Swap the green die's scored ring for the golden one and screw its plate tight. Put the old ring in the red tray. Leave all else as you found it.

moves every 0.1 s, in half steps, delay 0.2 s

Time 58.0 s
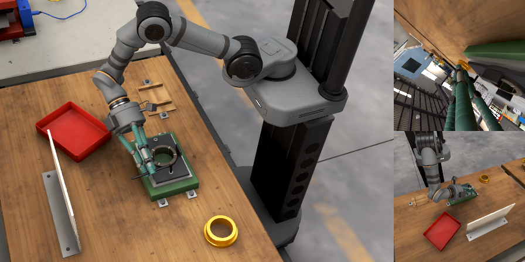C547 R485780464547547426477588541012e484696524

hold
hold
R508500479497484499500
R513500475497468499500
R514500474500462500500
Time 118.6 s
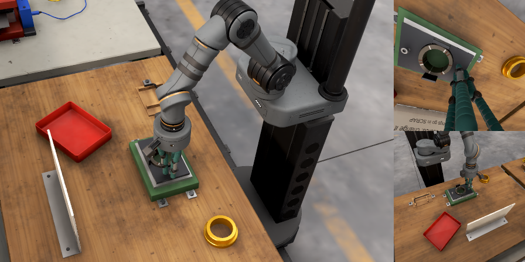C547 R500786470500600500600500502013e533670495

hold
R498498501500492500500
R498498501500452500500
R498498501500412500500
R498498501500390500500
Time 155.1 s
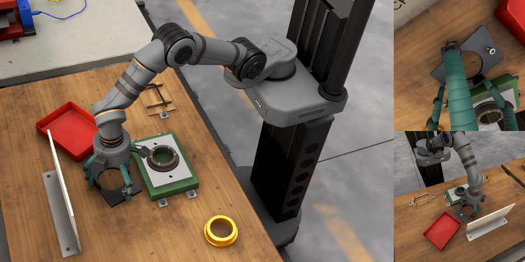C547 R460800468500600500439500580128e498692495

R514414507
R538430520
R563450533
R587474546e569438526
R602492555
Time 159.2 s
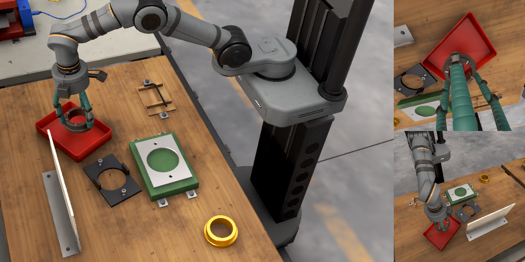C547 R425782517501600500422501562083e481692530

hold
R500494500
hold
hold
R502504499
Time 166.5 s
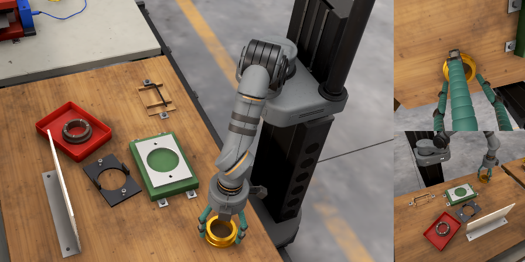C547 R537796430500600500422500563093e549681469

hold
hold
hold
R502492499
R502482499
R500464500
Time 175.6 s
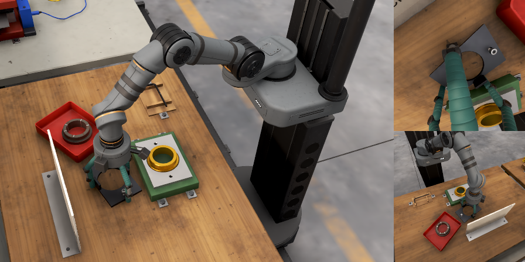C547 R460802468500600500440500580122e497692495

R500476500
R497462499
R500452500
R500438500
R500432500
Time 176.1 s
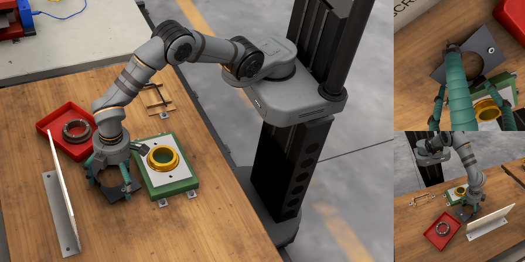C547 R459797468500600500440500580122e498691496

R501432502
R508440503
R528450509500504500500
R552462518500510500500e548456509
R579476528503518501500e563448509
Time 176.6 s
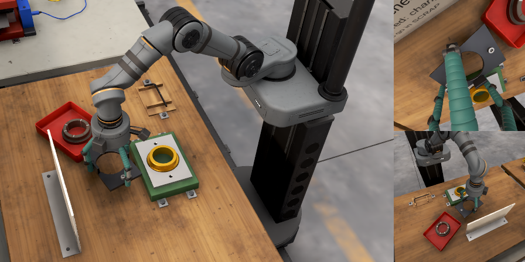C547 R460782468500600499440500580122e502683500

R599488534503520501500
R607494537503522501500
R605496538502522499500
R588504530503518497500
R567512522503512497500
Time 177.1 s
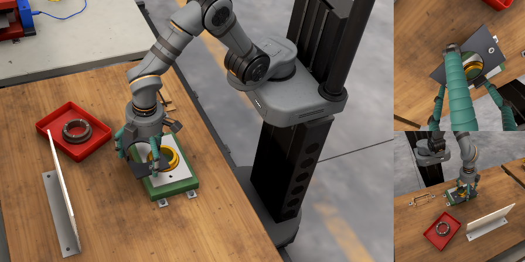C547 R483779476499600498455501589122e519669504

R537516514504506498500
R514512507
R503504503502500499500
hold
hold
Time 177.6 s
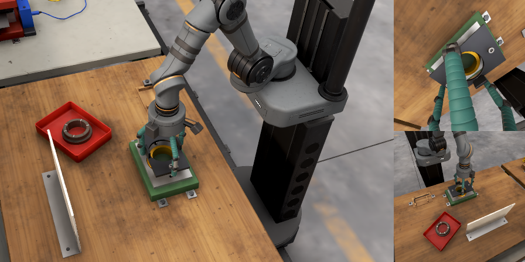C547 R496783480500600499462500593122e527665505

R501494502503500501500
hold
hold
R500502500
R500508500
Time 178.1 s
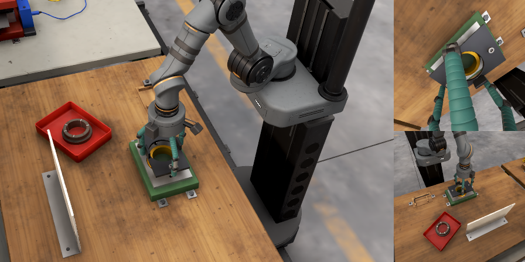C547 R496783481500600500462500593122e527665505

R501512502
R501514502
R503512501
R503512501
R500510500
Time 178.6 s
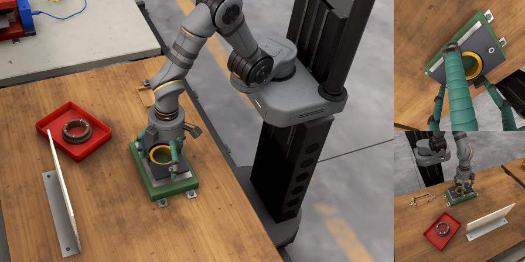C547 R495787481500600500462500593122e525667504

R501510502
R502510504
R501512502500500500500
R501506502
R501494502
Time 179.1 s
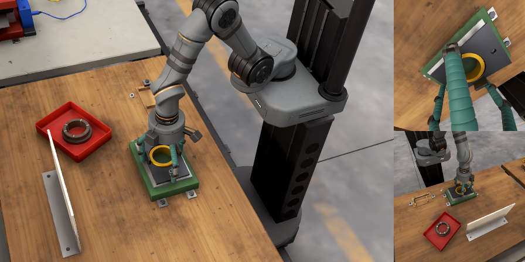C547 R495791480500600499462501593122e522669502

hold
hold
hold
R500500500500500500510
hold
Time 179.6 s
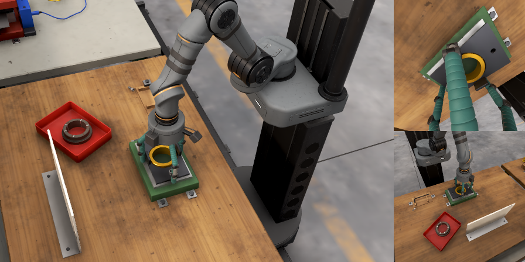C547 R495791481500600500462500593121e522669502

hold
hold
hold
hold
R501492502
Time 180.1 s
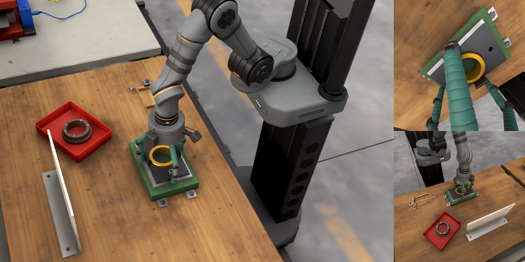C547 R495791481500600500462500593128e522669502

R500480500
R500466500
R501452502
R497440508
R494434516500500500460
R489430525502500499460
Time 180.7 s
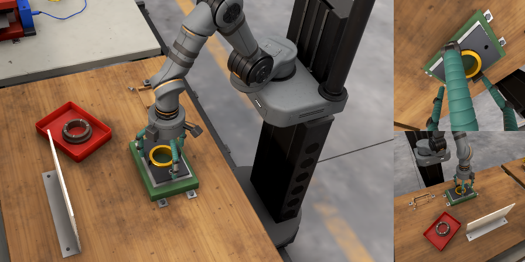C547 R496784481500600500462500593128e526666505

R487432530502500499460
R488448523500500500460
R492466517500500500460
R497484508502500499460
R499496503502500499460
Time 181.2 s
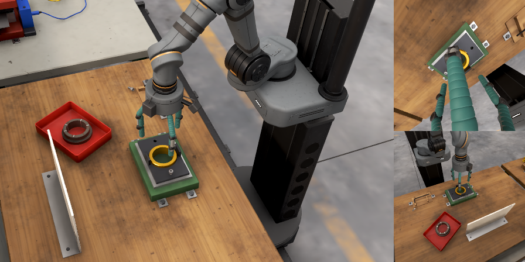C547 R493767487499600499462500593106e533660515

R500502500502500499460
R500500500500500500460
R500500500500500500464
hold
hold
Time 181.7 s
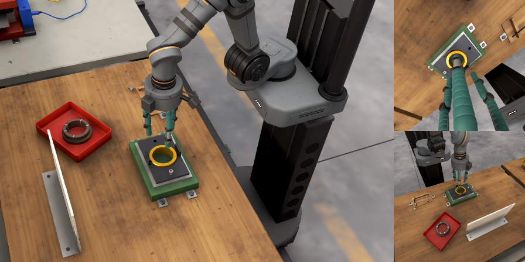C547 R493765488500600500462500592061e534660516

hold
hold
hold
R497500503500498500500
R493502508502492499500
R486504517503484501500
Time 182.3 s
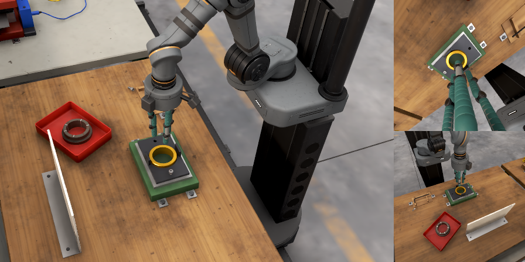C547 R493765488500600500462500593034e534660516

R477508526506476504500
R471510537509468505500
R464512547512460503500e471504518
R459512554514452502500e463504525
R452514564514444502500e462504528
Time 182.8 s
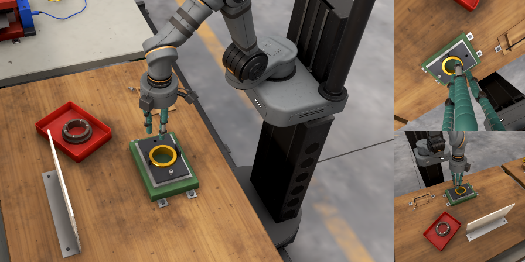C547 R488767493497600504447495584034e531660517

R451514571515438500500e464504532
R450514578519432498500e463506534
R446514584522424499500e464506541
R448514588523420496500e465506544
R451514590525416493500e469508547
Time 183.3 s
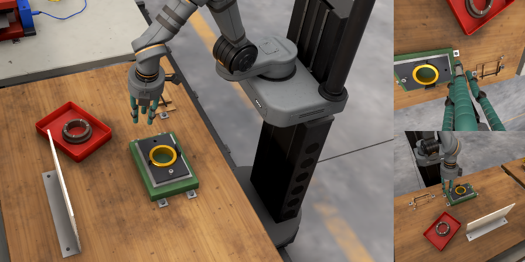C547 R474771513490598517408484537034e519662527

R455514591526412490500e473510552
R460514591528410489500e478508554
R465514588529408487500e484508556
R474514582530408484500e490510555
R481514579532408483500e496510554
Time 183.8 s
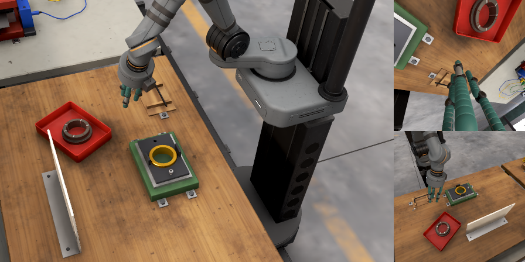C547 R462775537478594528411493456034e512664541

R487514574531410481500e502508552
R495514566531412481500e506508548
R501514561530416480500e511510548
R509514553530418480500e516510545
R512516545528424480500e518510540
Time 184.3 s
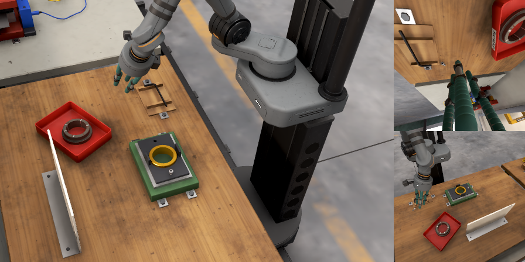C547 R458779557468589532475525406034e512667555

R517516536527428481500e519508533
R520516530525434482500e522508529
R520514524521442484500e521506526
R521512521520450486500e520506520
R520512515517456488500e519504518
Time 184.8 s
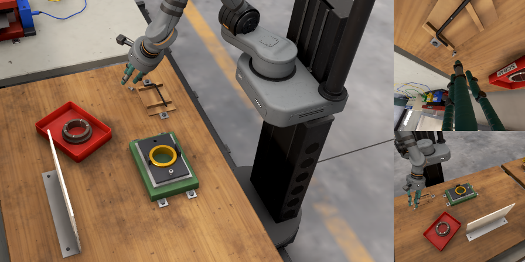C547 R461782567461587531537545419034e516669562

R518510510513464490500e515504513
R514506507509474491500e509500509
R509506505508482494500e504502505
R503504503505490496500e502500504
R503502501
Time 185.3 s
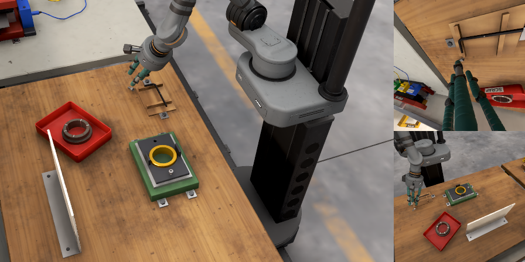C547 R466785571459587528568550446034e521670566

hold
hold
hold
hold
hold
hold
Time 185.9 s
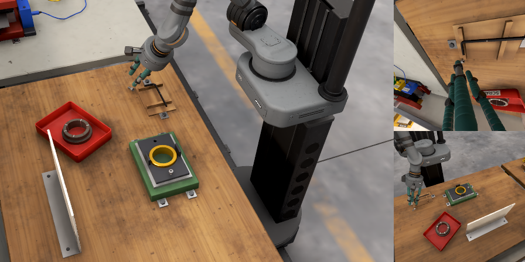C547 R467786571459587528571550451034e521671566

R498504501502502499489
R494512501504504498500
R489522500506506495500
R486530502508508494500
R484532503508510494500
R484532503508510494500
R488524503506508495500
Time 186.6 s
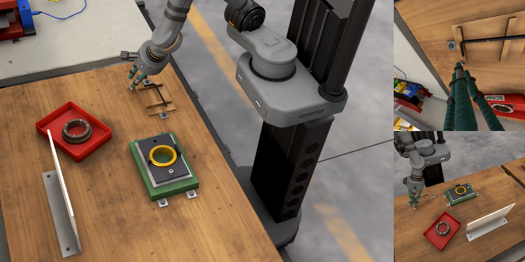C547 R465790571463587534571550449023e515674562

R494514501505504498500
R497506499
hold
hold
hold
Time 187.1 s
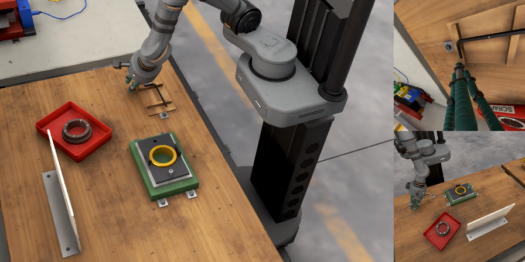C547 R462795572469586541569550448023e507680557

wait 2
R499502503
R497506503
R496512506
R496514506
R496512506
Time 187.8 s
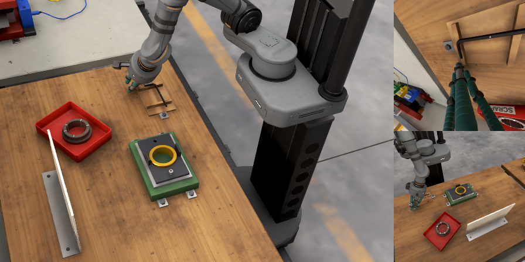C547 R462797572469586541569550448023e506681557

R495510504
hold
R495510504
hold
hold
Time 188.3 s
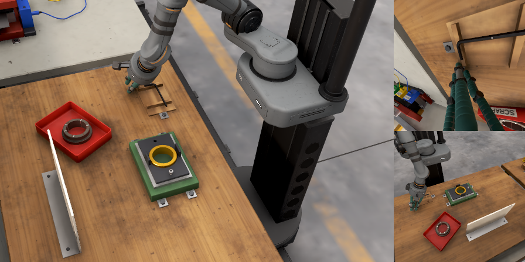C547 R462797573469586541570550448022e506681557

hold
hold
hold
R497504503
R498500501
R500500500
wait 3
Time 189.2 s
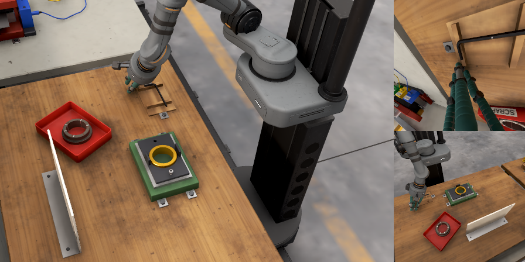C547 R462797573469586541570550448023e506681557

hold
R500500500500500500490
hold
hold
hold
hold
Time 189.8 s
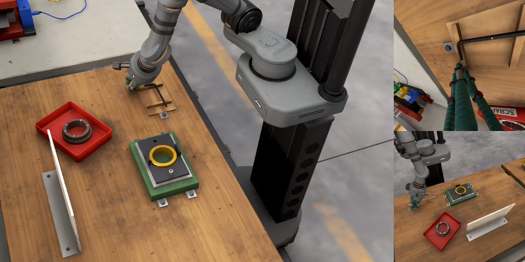C547 R462797573469586541569550448016e506681557

hold
hold
hold
R500498500
R498498501
R494498501
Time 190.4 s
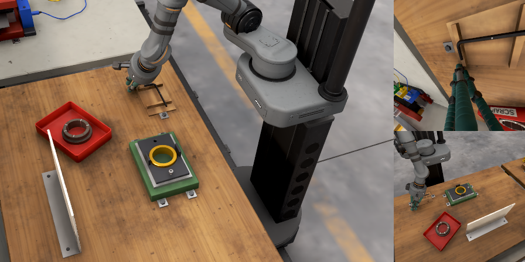C547 R462797573468586541569550448015e506681557

R491498500
R488498499
R486500498
R487500500
R489502500
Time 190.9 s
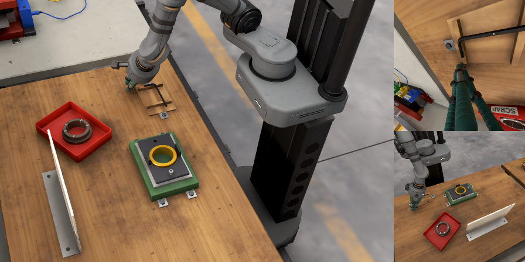C547 R460796573469586541569550448013e506681557

hold
hold
hold
hold
hold
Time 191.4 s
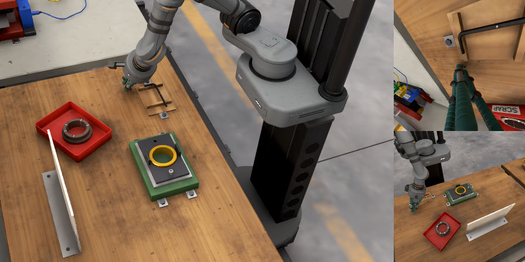C547 R458796573469586541569550448013e504681557

hold
R497500499500500500504
R497500499500500500509
R500500500
hold
R500498500
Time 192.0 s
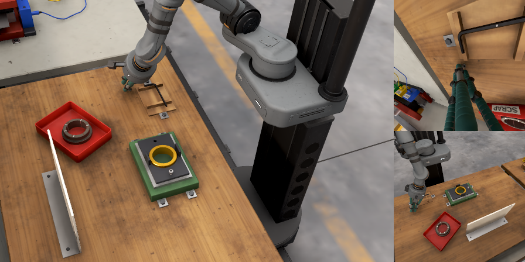C547 R458796572469586541570550448018e504681557

R500498500500500500504
R501496497496500502500
R503494497494500505500
R506490495493500508500
R507488492491500509500
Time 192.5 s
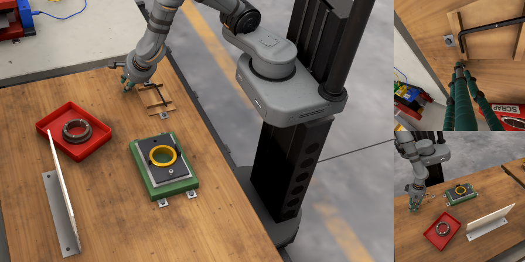C547 R458796572468586540569550448026e505680558

R507490490491500509500
R504492494492500506500
R503496497
hold
hold
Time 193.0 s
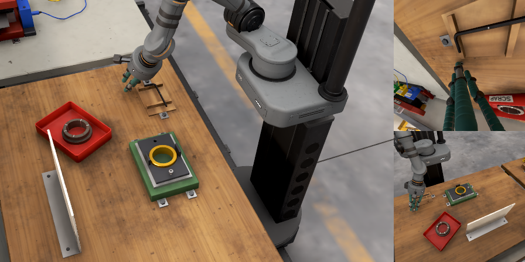C547 R460793570462586533565550444026e511677561

hold
hold
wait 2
R501504502500502500497
R500508504
R501510506500504500500
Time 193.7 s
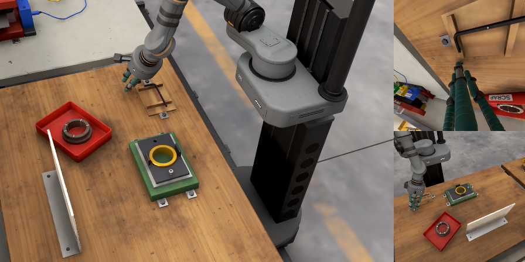C547 R460793570462587533565550443026e511678561

R502512510500506500500e497514503
R502514510500506500500
R500512509500506500500
R498512505
R495510502
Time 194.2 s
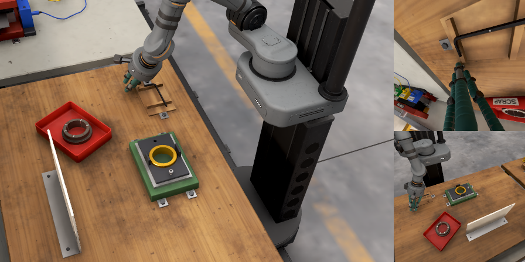C547 R460796572464587535563550441023e510680562

R495510502
hold
R495512502
hold
hold
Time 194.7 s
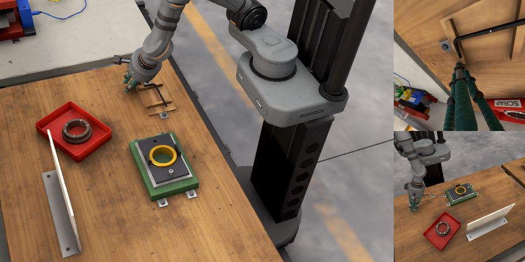C547 R460797573465587535562550440022e509681561

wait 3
R496506502
R498500501498498501497
R496500502
R495500502499500503500
R494498501499508503500
R495498498500514500500
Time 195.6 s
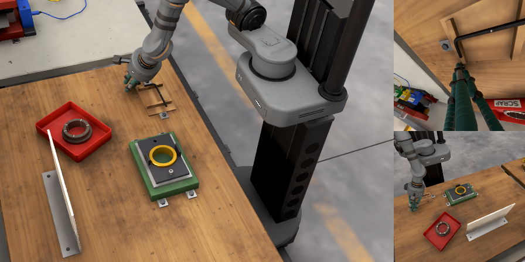C547 R460797573465587535563550440019e509681562

R496500495500520500500
R495502494500522500500
R496502495500524500500
R496504495500524500500
R494504496500522500500
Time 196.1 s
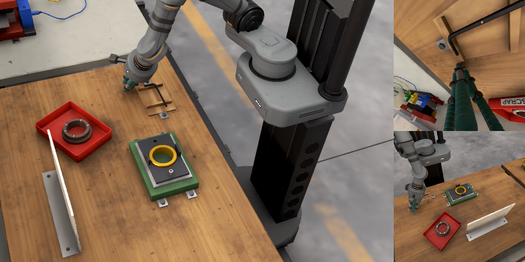C547 R458797572469587539554550432019e506682559

R494502496501522502500
R494500496501524502500
R495500498500522500500
R495502498500518500500
R495500498500514500500
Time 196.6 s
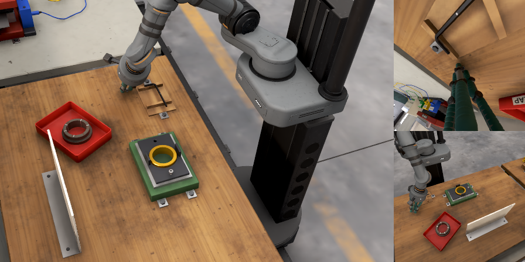C547 R457797571478587545537550422019e500684555

R497500499500508500500
hold
hold
R500500500500500500500
hold
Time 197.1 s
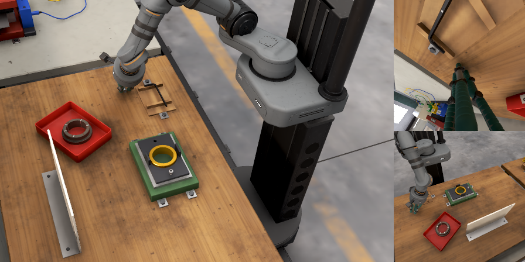C547 R456798571483587547529550418019e497685553

hold
hold
hold
hold
hold
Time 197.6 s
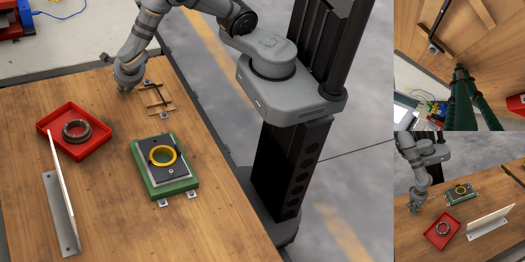C547 R456798571483587547529550418019e497685553

R500500500500500500505
R500498500501502502500
R498496501505506502500
R497494499510510502500
R498496495515508504500
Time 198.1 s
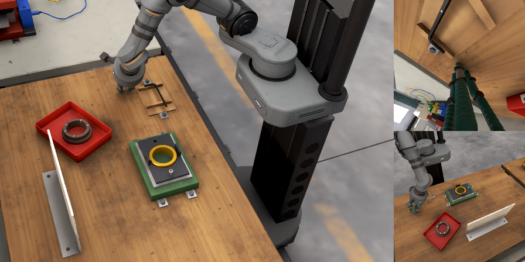C547 R456797571483586548528551418024e497685553

R499496494523502507500
R501498497530500508500e496538447
R500498496533500509500
R501500497533500509500
R500500496531500510500
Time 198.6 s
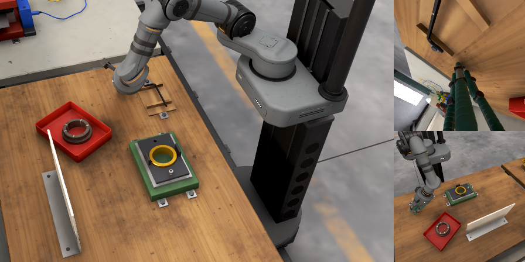C547 R456796570481574564521567429024e495691544

R501498497528500509500
R501498497528498509500
R499500498526498508500
R501500497523500507500
R502500499520500504500
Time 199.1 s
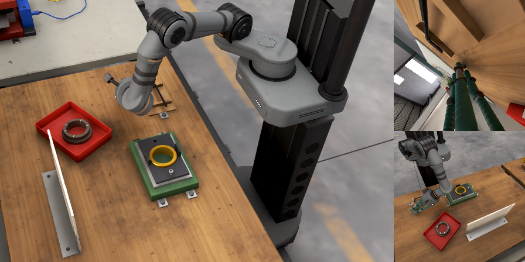C547 R456796569475551582514586451024e493706527

R502500499515500504500
R500500500508500503500
hold
hold
hold
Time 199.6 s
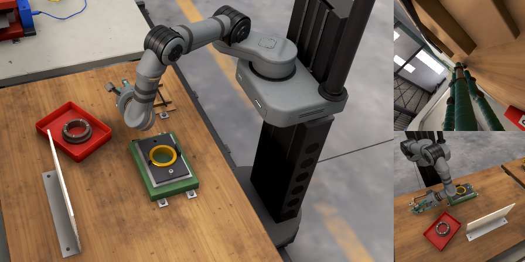C547 R456796569474541588511591461024e492712522

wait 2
R501504502500498500500
R501506502500494500500
R501506502
R500506500
R500506500
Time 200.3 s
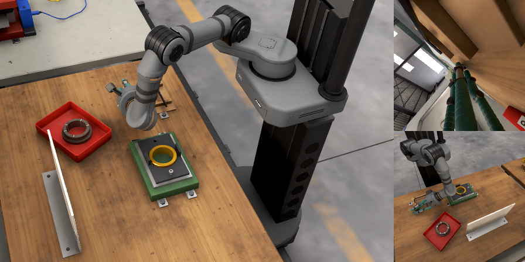C547 R456797570472541587512591461024e492713522

hold
R500502500
hold
hold
hold
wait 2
